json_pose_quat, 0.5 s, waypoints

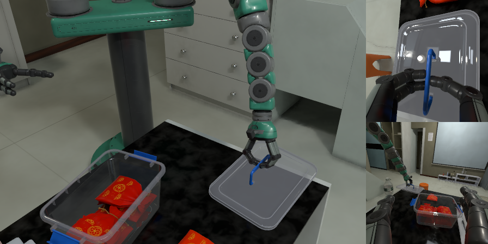R 577 -293 808, 56 82 -10, 83 -54 15, 126, tips 0 -75 146, 12 74 147, -12 74 147. L 779 361 531, 41 -9 -91, -72 -64 -26, 1, tips 0 11 128, 12 -8 130, -12 -6 130. Camera 1625 -3 1273, -84 12 -53, 17 98 -4
{"right": {"position": [0.577, -0.293, 0.808], "rotation": [0.268, -0.625, -0.396, -0.616], "gripper": 0.126, "thumb": [0.000, -0.075, 0.146], "index": [0.012, 0.074, 0.147], "middle": [-0.012, 0.074, 0.147]}, "left": {"position": [0.779, 0.361, 0.531], "rotation": [0.048, -0.882, 0.419, -0.211], "gripper": 0.001, "thumb": [0.000, 0.011, 0.128], "index": [0.012, -0.008, 0.130], "middle": [-0.012, -0.006, 0.130]}}

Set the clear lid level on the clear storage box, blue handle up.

{"left": {"position": [0.789, 0.234, 0.654], "rotation": [0.060, -0.893, 0.392, -0.214], "gripper": 0.000, "thumb": [0.000, -0.001, 0.121], "index": [0.012, 0.004, 0.122], "middle": [-0.012, 0.005, 0.124]}}
